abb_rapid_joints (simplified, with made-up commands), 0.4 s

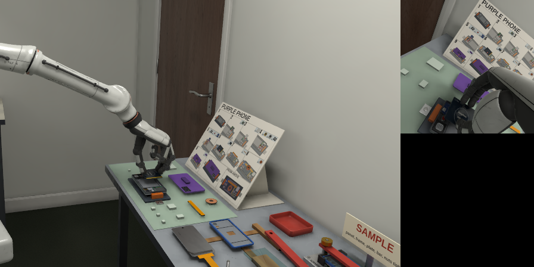R joints 12 6 109 -8 32 -6, 655 -99 848, 1 2 -100, 97 -23 1, 37, tips 21 38 176, 34 94 177, 9 98 178, -14 61 79, -31 59 72. Torso joints 308. Base. Camera -102 -1286 1395, 61 75 -28, 79 -61 8
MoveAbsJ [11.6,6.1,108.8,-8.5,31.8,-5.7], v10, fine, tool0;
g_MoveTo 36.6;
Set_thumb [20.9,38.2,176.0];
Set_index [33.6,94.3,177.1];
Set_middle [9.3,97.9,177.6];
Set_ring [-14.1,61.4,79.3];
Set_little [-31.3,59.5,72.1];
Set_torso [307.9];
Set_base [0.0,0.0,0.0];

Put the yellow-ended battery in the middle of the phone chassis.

MoveAbsJ [14.4,4.7,112.7,-3.5,29.7,-12.1], v100, fine, tool0;
g_MoveTo 21.7;
Set_thumb [21.6,44.2,174.7];
Set_index [33.4,93.0,177.0];
Set_middle [9.2,94.2,176.5];
Set_ring [-14.3,61.8,79.0];
Set_little [-30.7,59.5,72.1];
Set_base [-0.1,0.1,0.0];
